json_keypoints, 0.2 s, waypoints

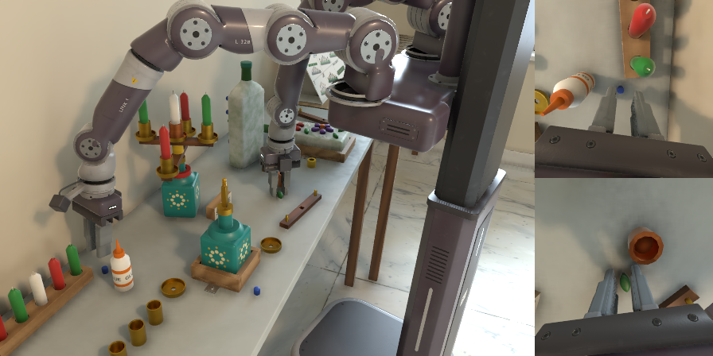R 282 139 14, 0 1 -100, -58 -81 0, 22. L 384 619 65, 0 14 -99, 100 -1 0, 24. Base. Camera -341 1036 659, 52 -70 -49, -80 -60 2
{"right": {"points": [281.8, 138.3, 133.9, 294.2, 156.1, 14.0, 269.6, 121.8, 13.8]}, "left": {"points": [383.2, 601.8, 183.6, 405.8, 619.0, 64.9, 361.6, 619.3, 64.8]}, "base": [0.0, 0.0, 0.000]}

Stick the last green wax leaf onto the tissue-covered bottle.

{"right": {"points": [281.1, 138.2, 134.0, 289.7, 150.5, 14.1, 272.5, 126.9, 14.0]}, "left": {"points": [383.2, 601.7, 183.7, 405.8, 618.9, 65.0, 361.6, 619.3, 64.9]}}
